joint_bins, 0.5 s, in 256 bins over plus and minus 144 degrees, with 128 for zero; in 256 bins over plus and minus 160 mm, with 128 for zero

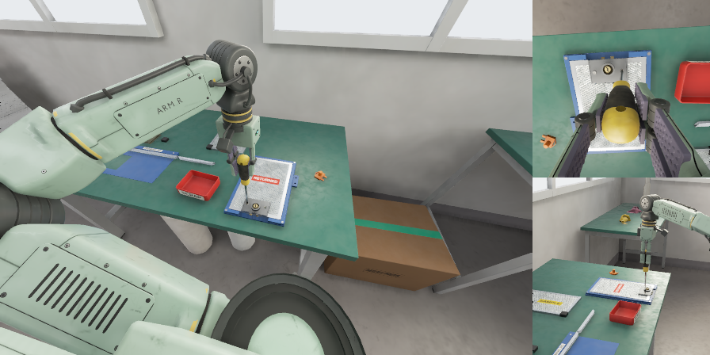R joints -91 112 67 118 -120 -99 -30, 564 159 191, 0 0 -100, 7 100 0, 31. Torso joints 560. Base. Head 13 47. Camera 234 18 530, 67 16 -73, 23 -97 0

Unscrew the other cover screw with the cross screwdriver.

128 128 128 127 128 127 74 46 127 128 128 128 128 128
